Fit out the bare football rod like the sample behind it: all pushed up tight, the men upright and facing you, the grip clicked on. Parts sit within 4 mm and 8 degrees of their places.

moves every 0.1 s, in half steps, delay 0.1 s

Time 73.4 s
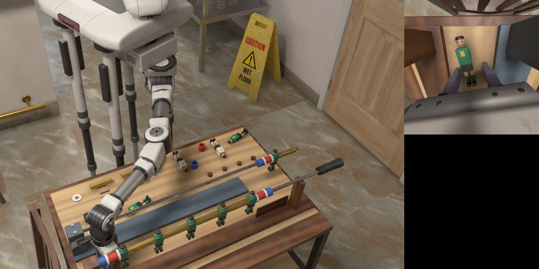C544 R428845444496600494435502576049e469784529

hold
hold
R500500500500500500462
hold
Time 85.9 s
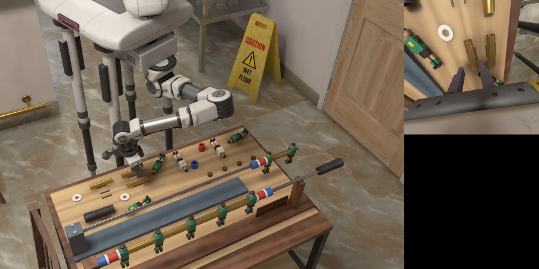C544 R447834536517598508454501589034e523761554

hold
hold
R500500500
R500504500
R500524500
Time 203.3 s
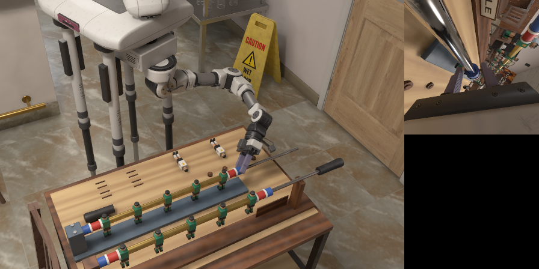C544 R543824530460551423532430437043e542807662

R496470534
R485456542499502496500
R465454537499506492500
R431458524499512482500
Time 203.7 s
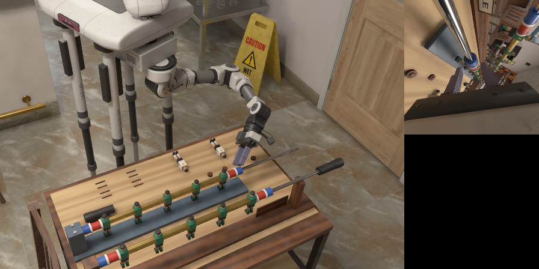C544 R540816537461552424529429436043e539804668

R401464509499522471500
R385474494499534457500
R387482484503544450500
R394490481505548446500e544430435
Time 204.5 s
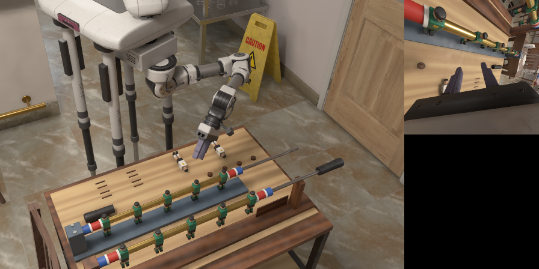C544 R499810533464579450446439442043e551777647

R408502472508560455500
R409504472507560459500
R412504470509560461500
R412504470511562461500
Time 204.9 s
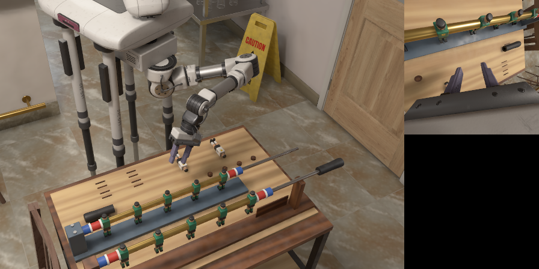C544 R480810528473591468412464471043e553761617

R414506469511564461500
R416508467512564464500e448460345
R419508465514564466500e439496339
R421510466516564466500e428506345
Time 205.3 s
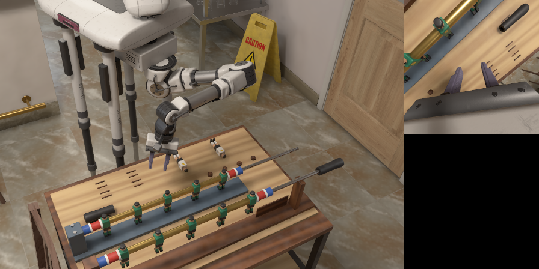C544 R464812521488598486401490512043e543753585

R421512466516564466500
R423514464520564469500
R423514464522562469500
R423518462526562470500
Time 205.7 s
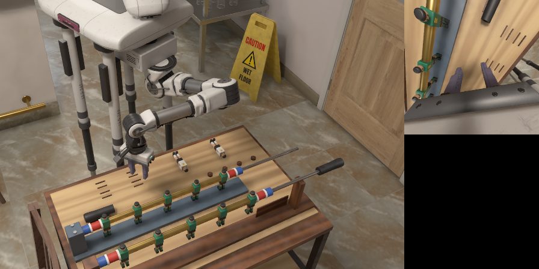C544 R448814514508600501416506554043e522752557

R422520460527562472500
R417528453531558473500e353518409
R412538448531550475500e342530419
R413554450526536480500
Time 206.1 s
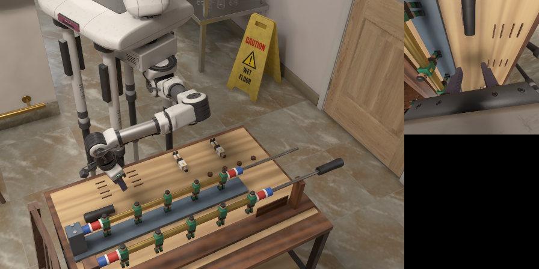C544 R432819504530594515445505583043e493756539

R426566457517522487500
R456564472508510491500e423534476
R480554486e463518490
R497532495
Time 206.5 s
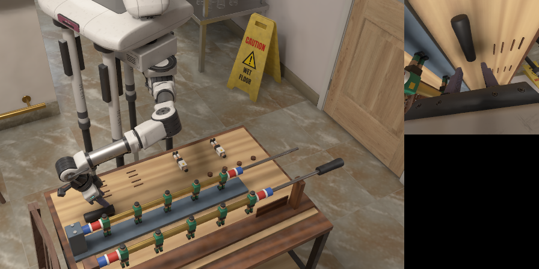C544 R421831498539590519454501589043e475763532

hold
hold
R500500500
R498504500
R498526500
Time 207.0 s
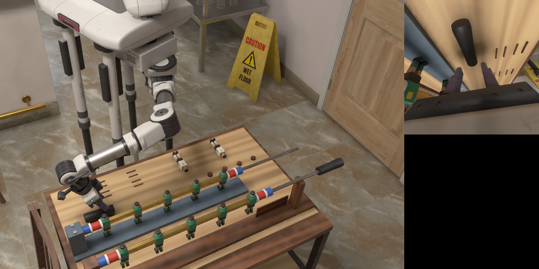C544 R421833498539590519454501589043e475764532

R498550500
R500560500
R500552500500500500460
R500534500500500500460
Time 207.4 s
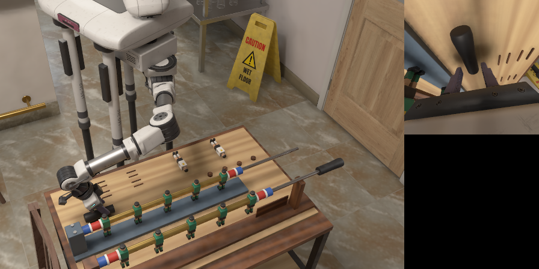C544 R421842498539590519454501589043e475770531

R500514500500500500460
R500502500500500502467
R500502500
hold
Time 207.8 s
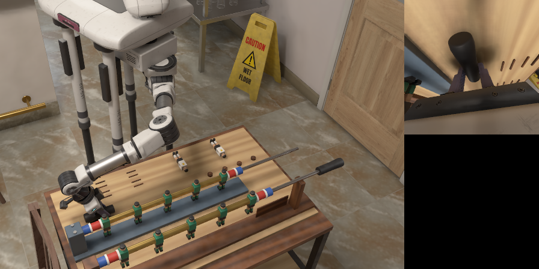C544 R421845497538590519454501589031e475770531

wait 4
R500502500500500500513
hold
hold
hold
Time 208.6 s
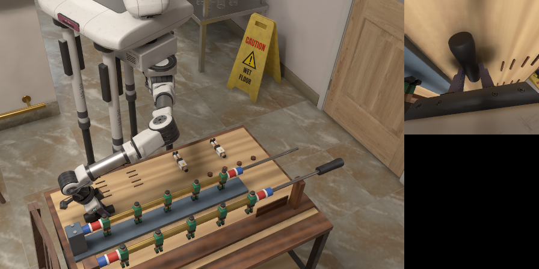C544 R421845497539590519454501589044e474771531

R498486500
R498462500
R500442500
R502438500
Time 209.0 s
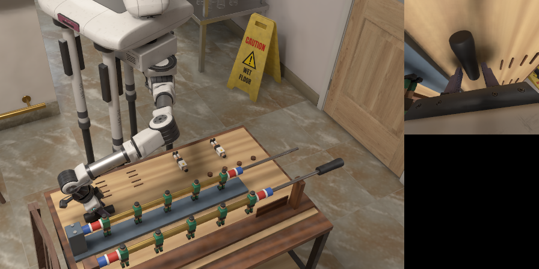C544 R421840497539590519454501589044e475767531

R500452500
R500476500
hold
hold
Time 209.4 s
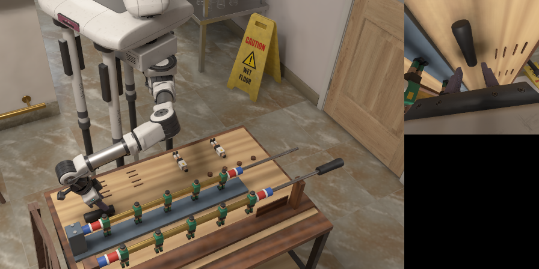C544 R421832498538590519454501589044e475764532

R500528500
R502552500
R502564500
R500552500500500500460
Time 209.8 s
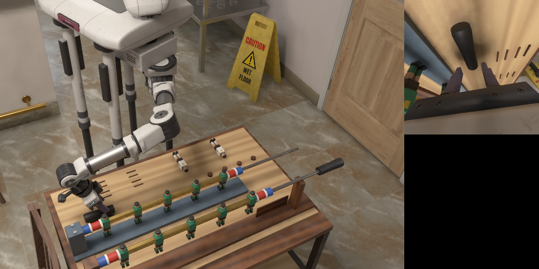C544 R421839498539590519454501589044e475768531

R498534500500500500460
R500514500500500500460
R500504500
R500500500500500502467
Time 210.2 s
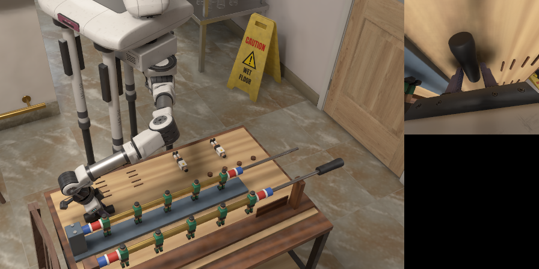C544 R421845497539590519454501589032e475771531

hold
hold
hold
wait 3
R500476500
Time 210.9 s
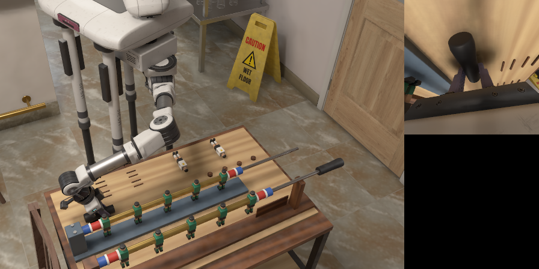C544 R421845497538590519454501589031e475771531

R502450502
R514426513
R532422528
R558430551
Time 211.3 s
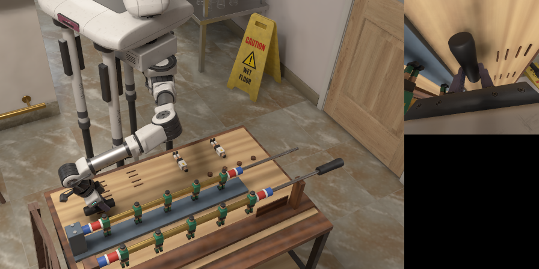C544 R424833500538591519454501589031e480763533

R583444571500498500500
R600460580495494503500
R606472579490486508500
R608482578483474515500e647470591
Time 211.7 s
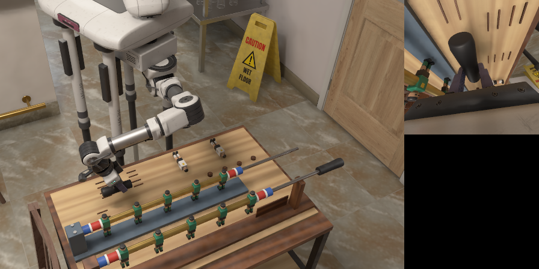C544 R442824515535592517450503587031e503753543

R609488574478464521500e660500609
R609492572473452524500e658512631
R610494568473444526500e645512657
R613492564473436524500e627510679
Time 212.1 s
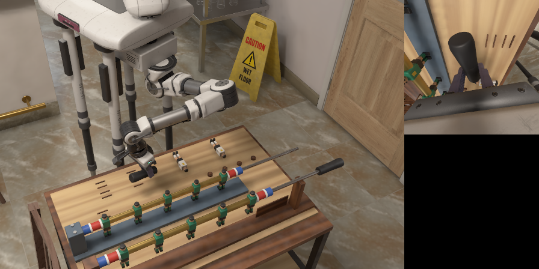C544 R464822530516598507426507567031e534753570

R613494562475432524500
R614494558477430524500
R618496555479430527500
R621496554481430527500
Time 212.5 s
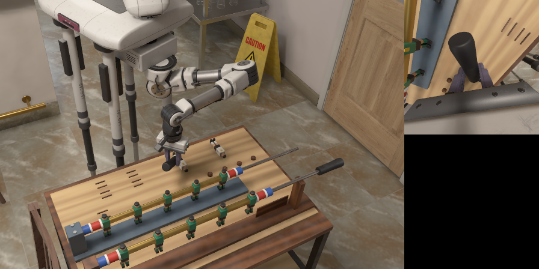C544 R487821542497600494403499524031e552759611

R621496554483432527500
R623494552483432527500
R624494548485432528500
R626496546487432530500
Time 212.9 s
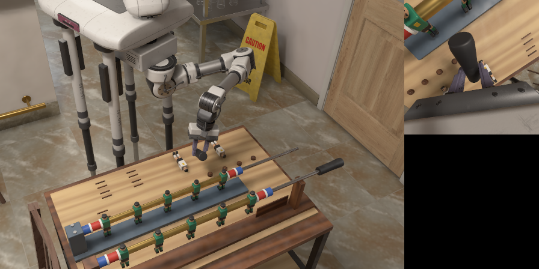C544 R512820552484596477405479477031e549772652

R626496544487434530500
R629496543488434532500
R629496541492436533500
R629496539496438534500
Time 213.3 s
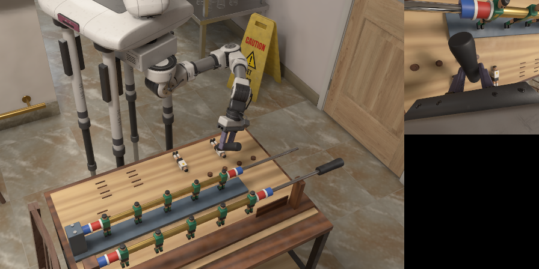C544 R537819561477589460432456441031e539783673

R632496537502438535500e484520522
R632498537508438534500e497502504
R632500535513440533500
R632498533515442531500
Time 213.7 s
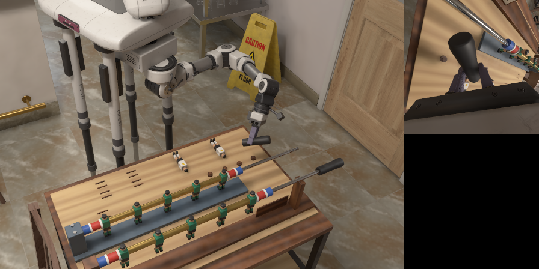C544 R564819568475585453475448418031e537784675

R635500532517442531500
R635500528517444529500
R636500524517448529500
R635500518514456525500
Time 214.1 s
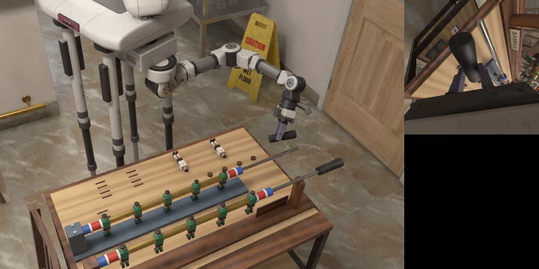C544 R592819575475585453520457412031e543780666

R634502513513464519500
R621504503510474512500
R601508491507484507500
R559514474504492503500
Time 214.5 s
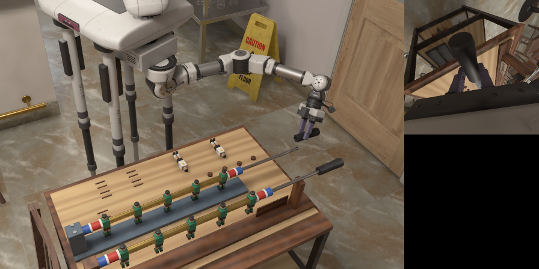C544 R616819576475585453542466416031e552778646

R519518463502496500500
R485516461
R469514468
R475508481
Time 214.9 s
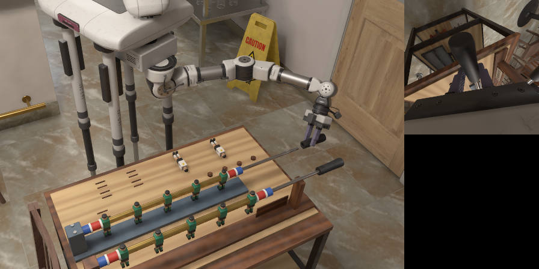C544 R616823570476585454544467416031e553779643

hold
R498498498
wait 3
R498500500
R496500501
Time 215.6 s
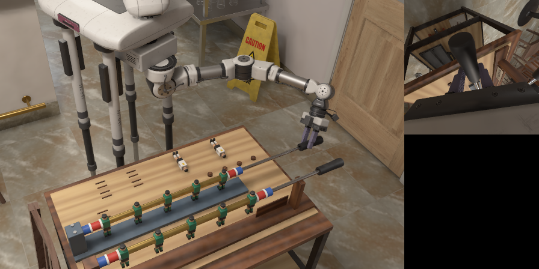C544 R615823568476585454544467416031e552779644

R492500499
R490500496
R489500494500502500500
R489500494
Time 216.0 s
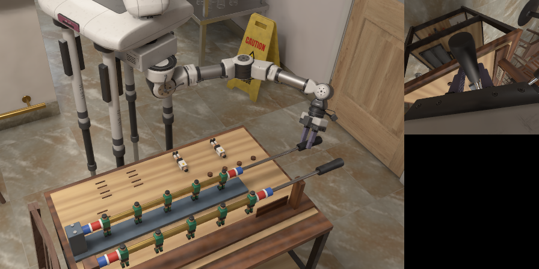C544 R613823568476585454543467416031e552780645

R489500494
R491498494
R489500494
R492500497
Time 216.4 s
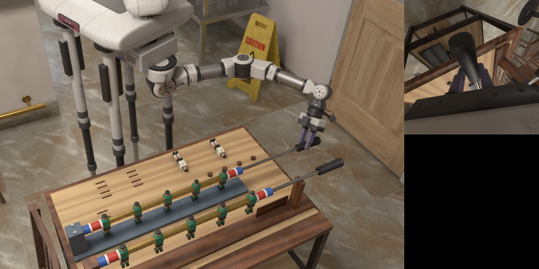C544 R611823567475585454543467416031e552779646

hold
hold
R479500490
R461500481
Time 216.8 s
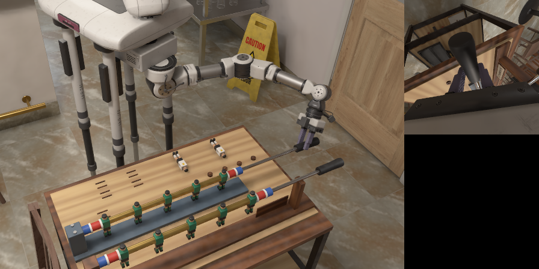C544 R611823567475585454543467416031e551779647

R452500475
R455500476500500500500
R467500482
R478500488
